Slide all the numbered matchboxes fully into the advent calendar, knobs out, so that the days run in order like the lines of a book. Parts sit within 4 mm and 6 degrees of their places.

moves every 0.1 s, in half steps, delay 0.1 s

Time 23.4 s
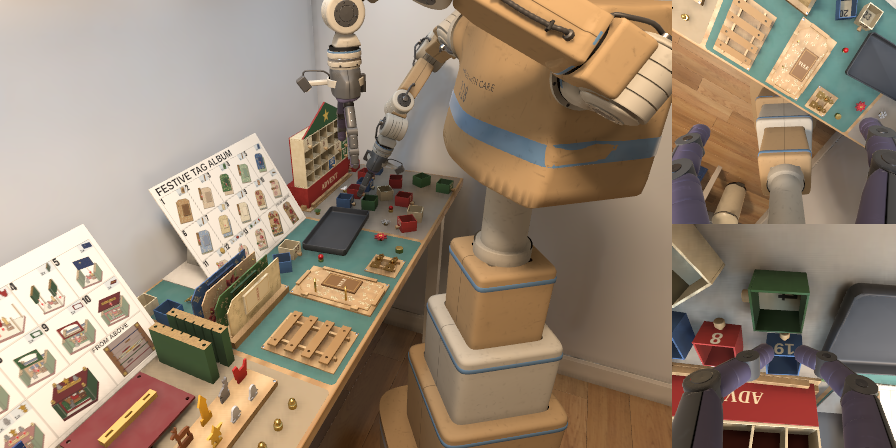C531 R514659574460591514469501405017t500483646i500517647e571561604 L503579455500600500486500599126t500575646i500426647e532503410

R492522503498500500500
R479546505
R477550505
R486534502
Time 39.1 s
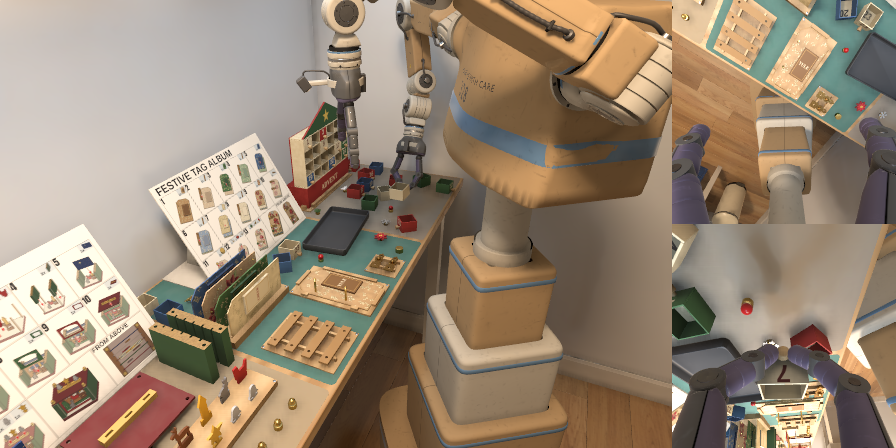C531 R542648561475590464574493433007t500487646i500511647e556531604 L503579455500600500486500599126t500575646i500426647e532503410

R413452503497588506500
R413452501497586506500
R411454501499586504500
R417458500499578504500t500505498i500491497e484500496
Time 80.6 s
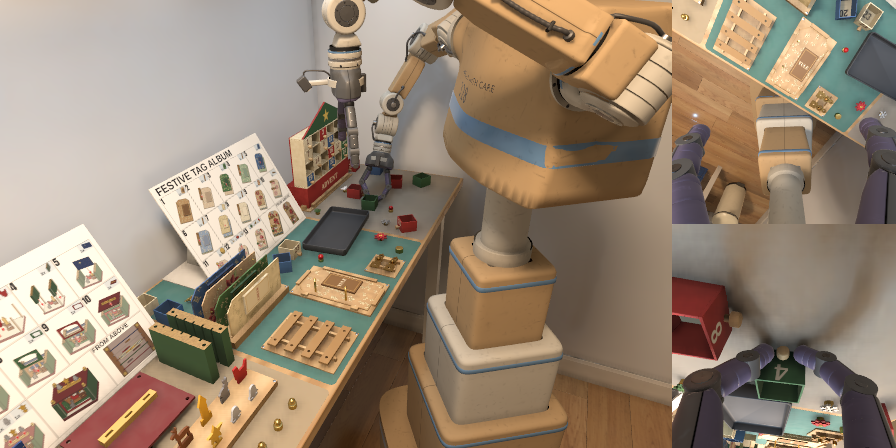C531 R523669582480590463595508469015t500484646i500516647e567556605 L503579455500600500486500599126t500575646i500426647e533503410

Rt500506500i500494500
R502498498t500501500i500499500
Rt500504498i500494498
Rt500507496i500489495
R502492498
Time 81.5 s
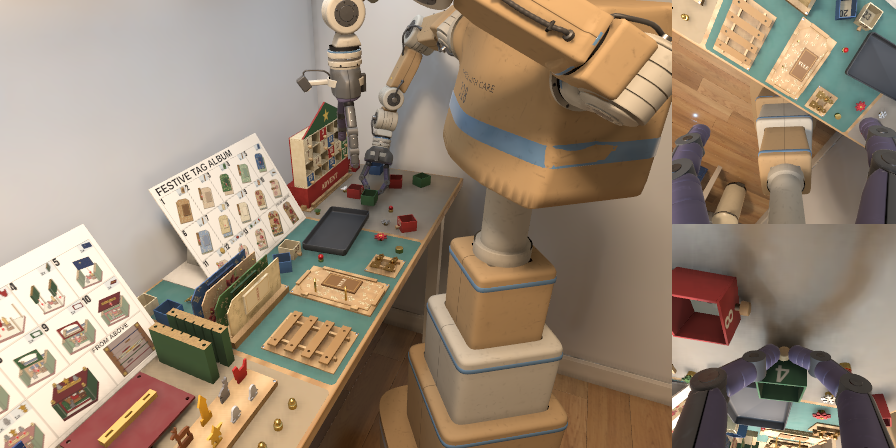C531 R523661583479591464594509466007t500488646i500512647e555540605 L503579456500600500486500599126t500575646i500426647e533503410

R497410518495570503500i500493497e462414482
R498418524493588505500t500506498i500492497e484432486
R496426526495596505500i500491497e490442484
R494428525495596505500t500507497i500490496
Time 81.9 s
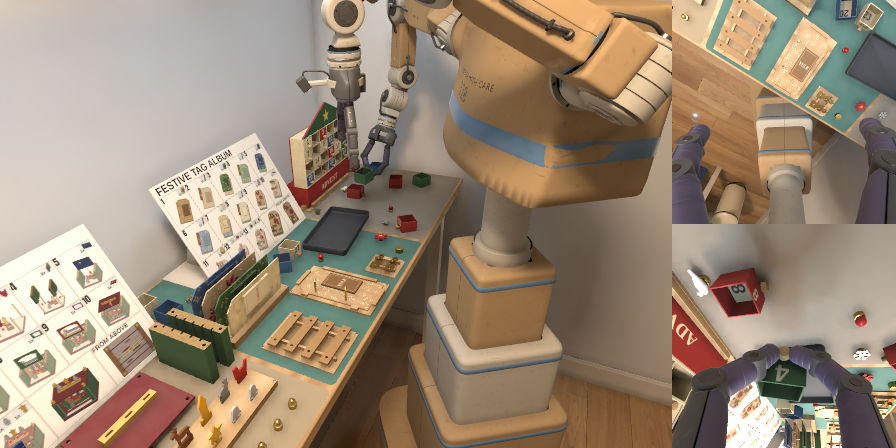C531 R522644587462590478565509425007t500488646i500512646e549523601 L503579455500600500486500599126t500575646i500426647e533503410

R492426525497598506500
R490426525499596506500
R488430525499598506500e479438467
R484436526499594506500e461438452
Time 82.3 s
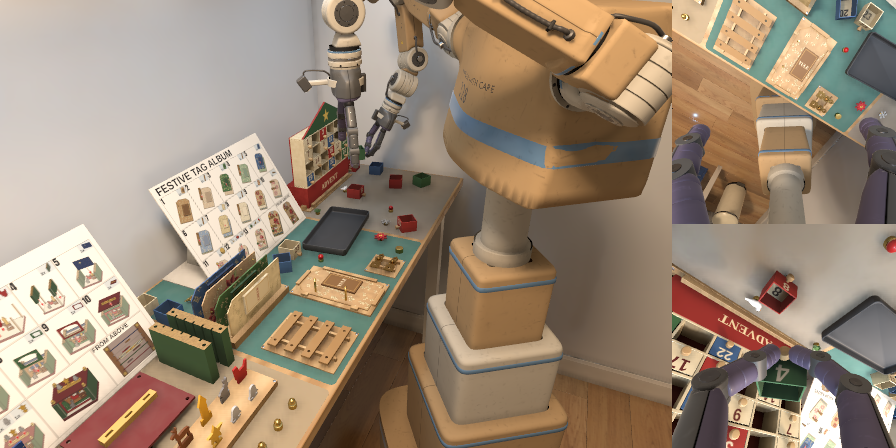C531 R519629593453588507501509400006t500489646i500512647e547510595 L503579455500600500486500599126t500575646i500426647e533503410

R465448531499570504500
R446462537502544502500e452456444
R440476536500522500500e474476468
R450488527e495494493
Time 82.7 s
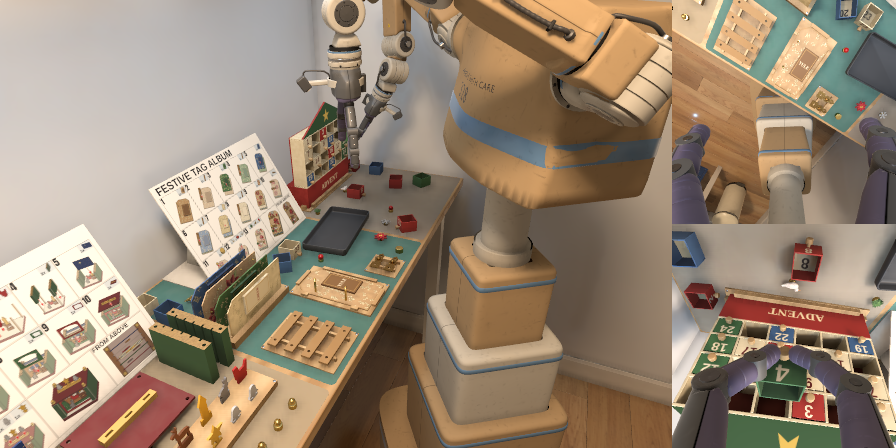C531 R510620601459587527458508410006t500489646i500512647e539501585 L503579455500600500486500599126t500575646i500426647e533503410

R474494514500502500500t500505498i500491497e502502502
Rt500503499i500494498e500504502
R502496498
hold
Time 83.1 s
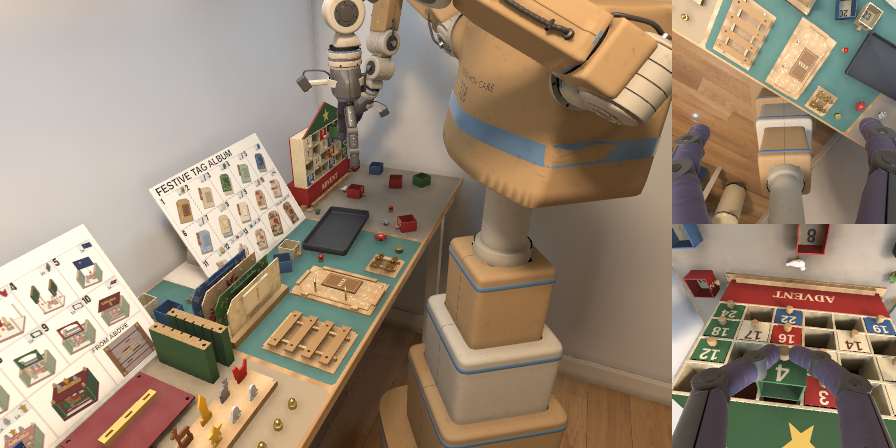C531 R505620604459587527456508410007t500488646i500512647e539501586 L503579456500600500486500599126t500575646i500426647e533502410

hold
hold
hold
R504496499
R504496499
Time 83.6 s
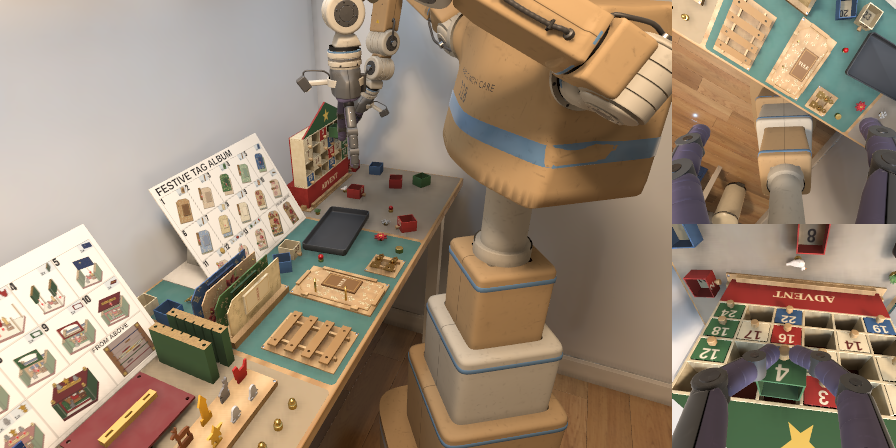C531 R505620604459587528456508410007t500488646i500512647e539501586 L503579455500600500486500599126t500575646i500426647e533503410

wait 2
R500496500502500500500
R496494499504500501500
R490494502
R485496506e500506502
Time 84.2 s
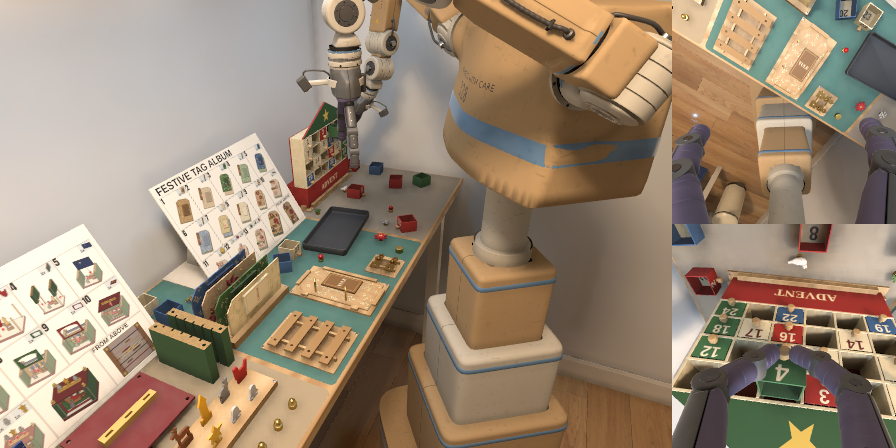C531 R504619604459587529456510411007t500488646i500512647e539501585 L503579455500600500486500599126t500575646i500426647e533502410

R489496504e503506505
hold
hold
hold
R485496508
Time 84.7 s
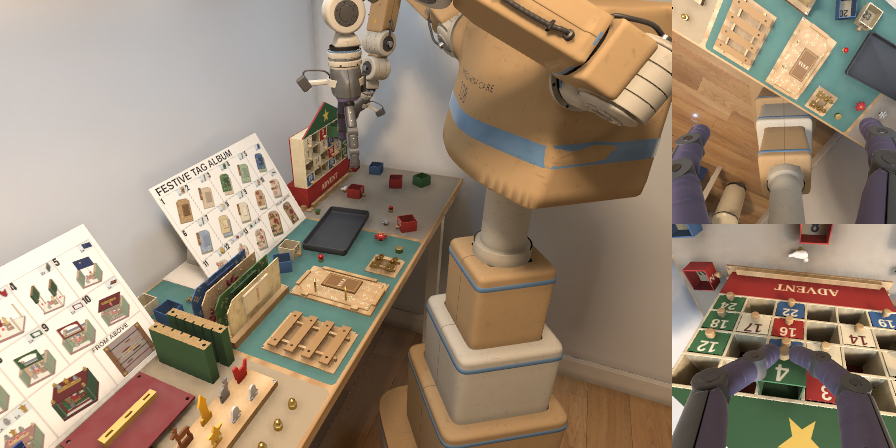C531 R502619605459587529456509411007t500488646i500512647e539501586 L503579455500600500486500599126t500575646i500426647e533503410

R467498517
R461498518
R468496513t500503499i500496499
R480496509t500501500i500499500
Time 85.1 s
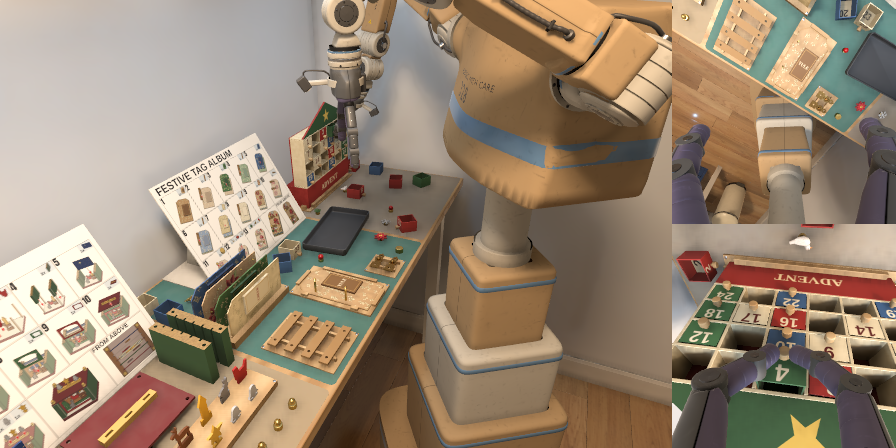C531 R496620608459587529456510410007t500488646i500512647e537503585 L503579455500600500486500599126t500575646i500426647e533503410

R491496505t500499500i500501500
Rt500497500i500503500
R507496497t500495500i500505500
R528498486t500493499i500507499
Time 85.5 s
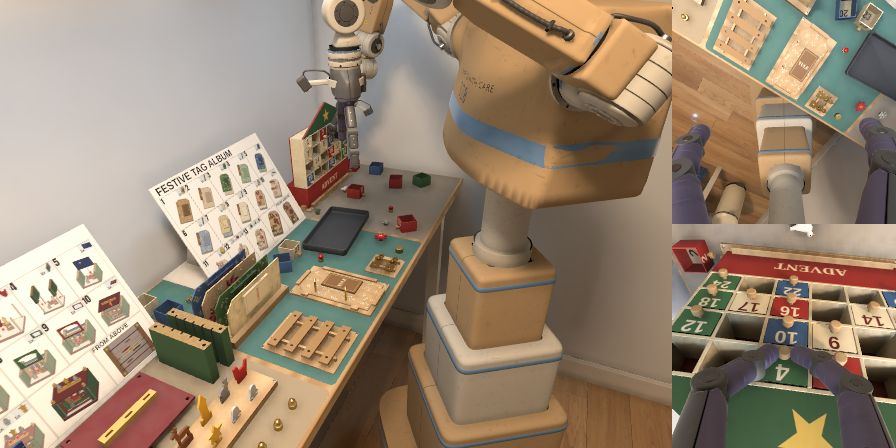C531 R493620610459587529456509411011t500486647i500514647e537503585 L503579455500600500486500599126t500575646i500426647e533503410

R552504473i500505500e507500505
R564524463
R566546461496498499500t500499500
R558566462492498499500
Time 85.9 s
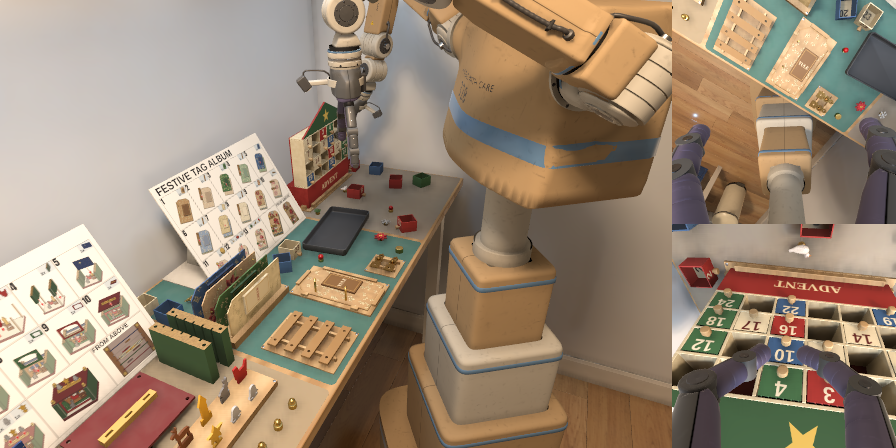C531 R503623604459587529457509410023t500480646i500519647e539507589 L503579455500600500486500599126t500575646i500426647e533503410

R549578467492498499500
R545582468492496497500e520590545
R543582466492496497500e530590543
R543582466492498497500e548598542
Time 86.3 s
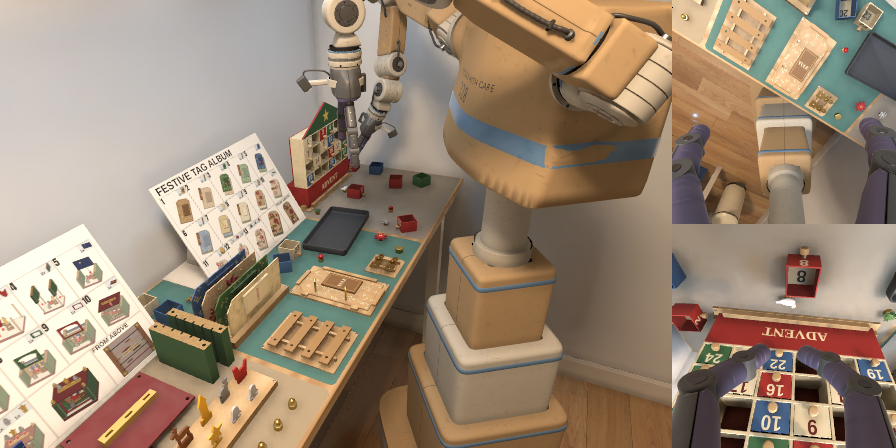C531 R513640597460589523459505409023t500480646i500519647e544524599 L503579456500600500486500599126t500575646i500426647e533502410

R543580468492498499500
R540566474492498499500
R531550478494498499500
R516526486
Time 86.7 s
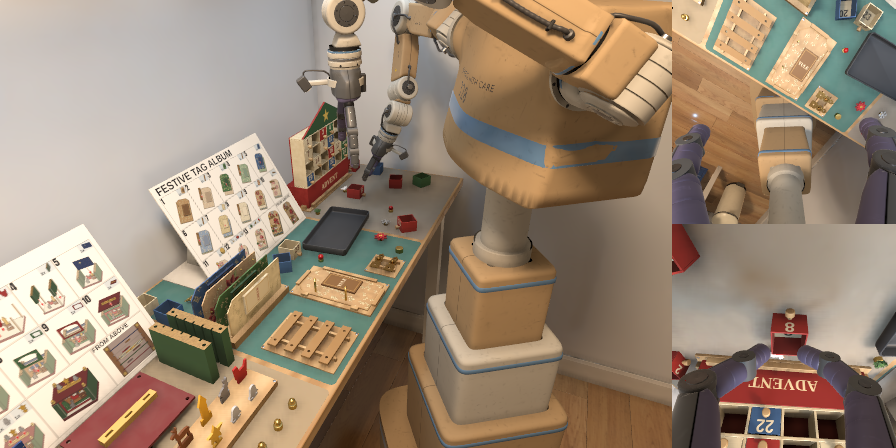C531 R522657591462591517460500408023t500480646i500519647e558542605 L503579455500600500486500599126t500575646i500426647e533503410

hold
hold
R502496498
R502502500 L504498499
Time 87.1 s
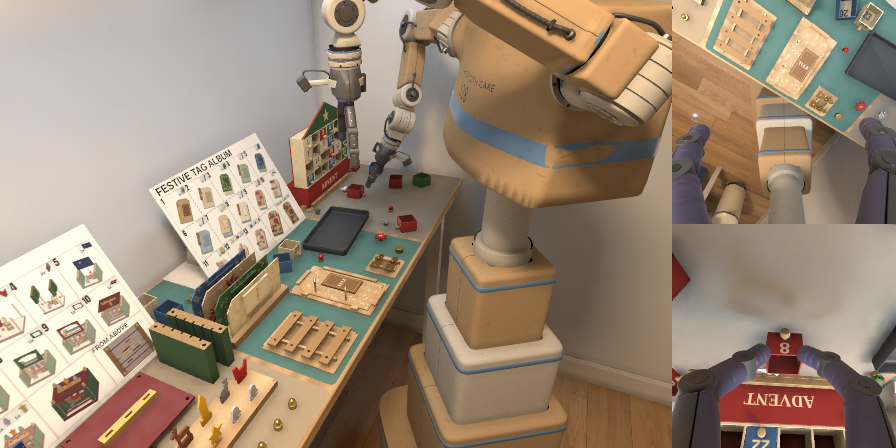C531 R522659590462591517460500408023t500480646i500519647e559544605 L503579455500600500486500599126t500575646i500426647e533503410

R492526503
R479550505
R479550505
R485534504t500505500i500494499
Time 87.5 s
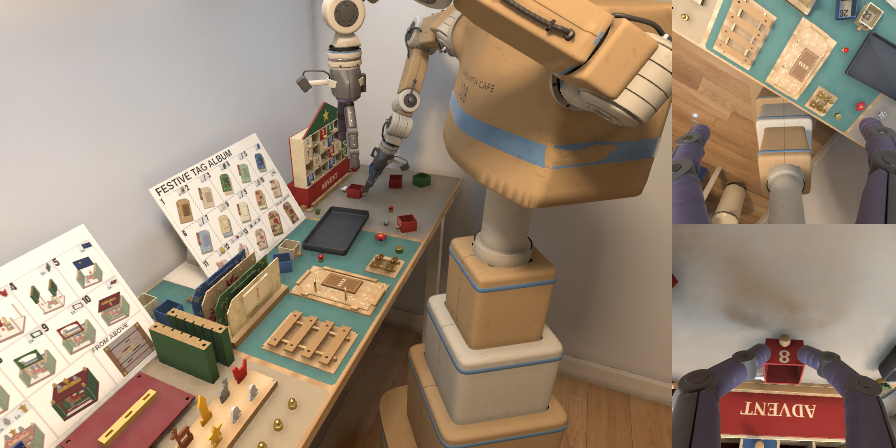C531 R519666591462591517460500408023t500480646i500519647e569556605 L503579456500600500486500599126t500575646i500426647e533503410

R494516501
R498504500i500494500
Rt500505500i500495500
Ri500496500
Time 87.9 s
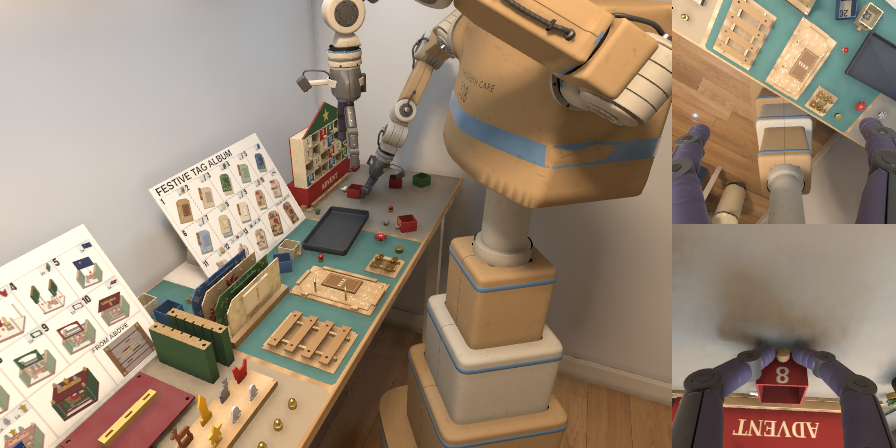C531 R517670592462591517460500408013t500485646i500514647e570560604 L503579455500600500486500599126t500575646i500426647e533503410

Rt500505500i500495500
Rt500501499i500498499
Rt500504498i500493497
R502494500t500506497i500490495
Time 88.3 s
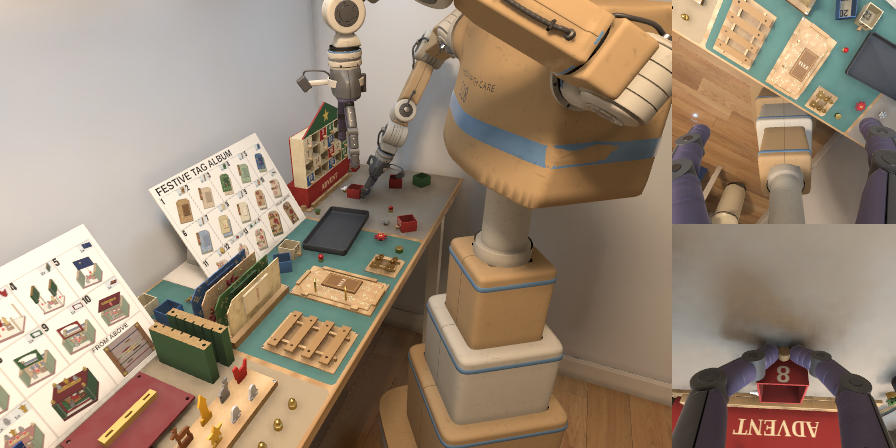C531 R517670592462591517460500408009t500487646i500512647e570560604 L503579455500600500486500599126t500575646i500426647e533503410

R502466500t500505498i500492497
R500434498500500502500t500503499i500495498
R494412485i500496499
R488402472500502502500i500495499
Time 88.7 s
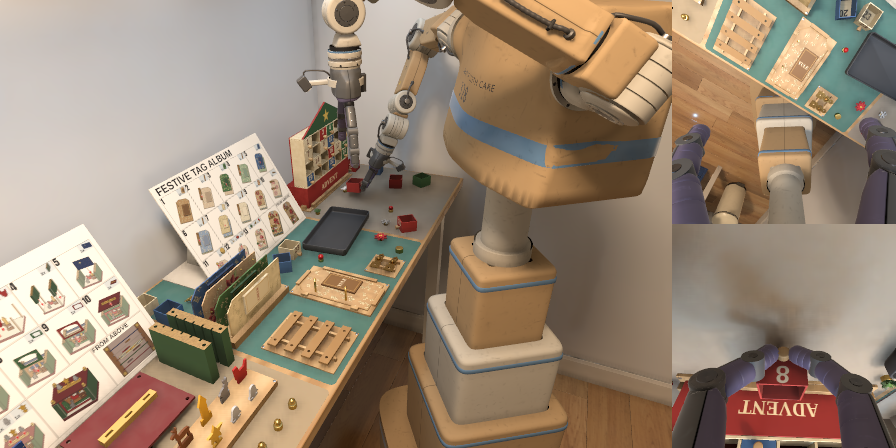C531 R517659591461590517460500408008t500487646i500511646e560545605 L503579456500600500486500599126t500575646i500426647e533503410

R480404459501502504500t500504499i500494498
R471406449503504508500t500505498i500492497
R467410447503504508500e448430470
R463416452503504508500t500506497i500491496e441432461
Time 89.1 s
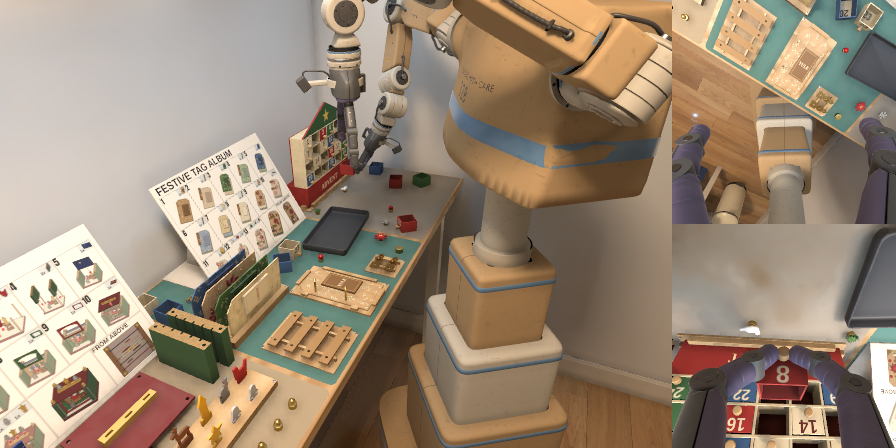C531 R511640582458589519458499409007t500488646i500511646e546528600 L503579455500600500486500599126t500575646i500426647e533503410

R444430471t500506498
R428450495i500490496
R433474514t500505498i500492497
R451488519t500503499i500495499
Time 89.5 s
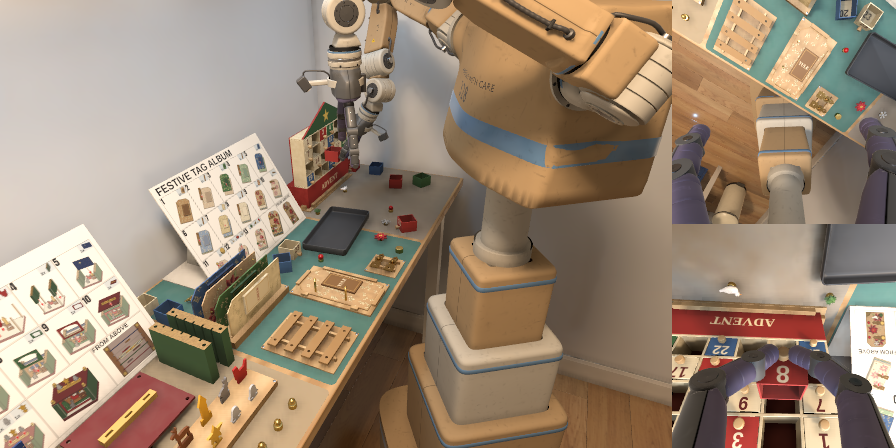C531 R498630580456587520457499410007t500488646i500511646e536516592 L503579455500600500486500599126t500575646i500426647e533503410

R476494513502500502500i500496499
hold
Ri500495498
hold
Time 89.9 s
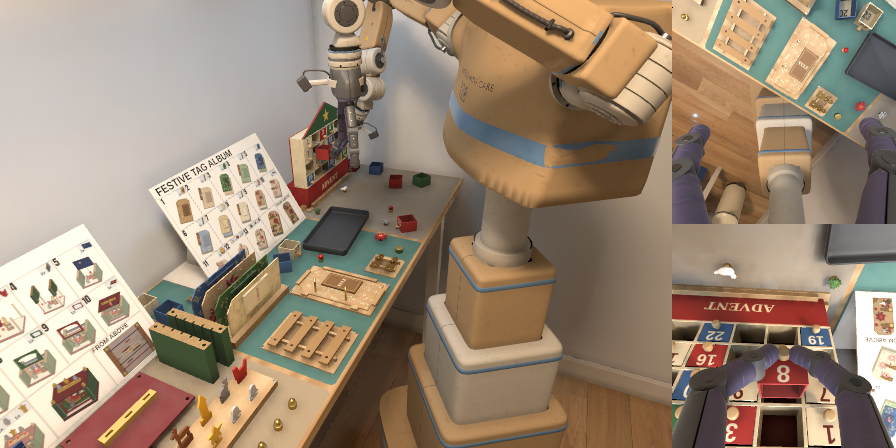C531 R495630582455587520457499410008t500488646i500512647e535516591 L503579456500600500486500599126t500575646i500426647e533502410

hold
hold
R498496502500500502500
R492496503497500506500
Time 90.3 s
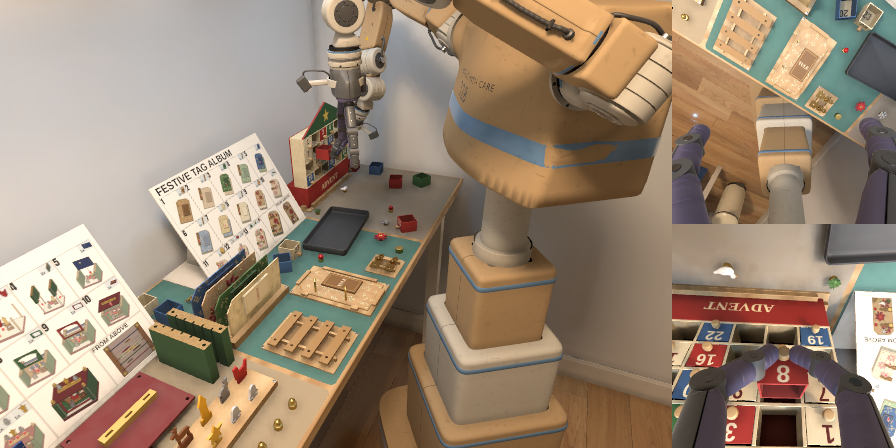C531 R494630582455587520457499410008t500488646i500512647e535516591 L503579455500600500486500599126t500575646i500426647e533503410

R487496506
R487496508
R492496503
R498496500
